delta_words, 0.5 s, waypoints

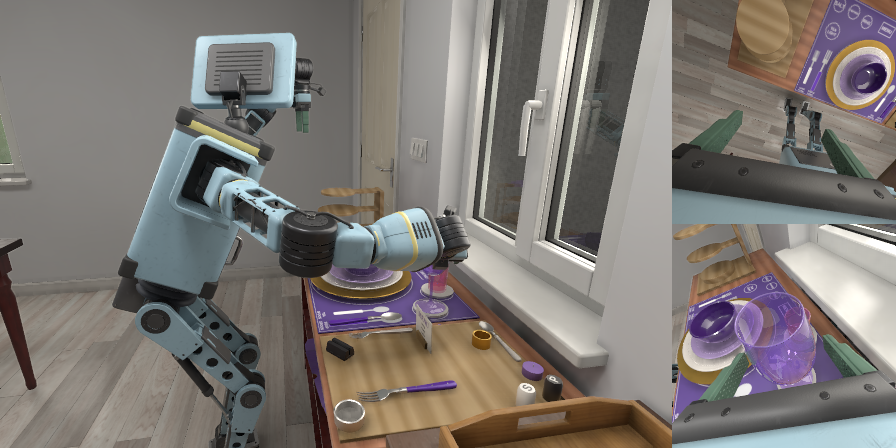R 252 366 899, 9 57 81, 99 0 -11, 104. L -126 55 1418, 0 100 0, 28 0 -96, 110. Base. Camera 524, 0 29 96, 100 1 0

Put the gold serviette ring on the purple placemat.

R left 2 up 40 near 58 tipnear 1 cw 1 close 3 L right 0
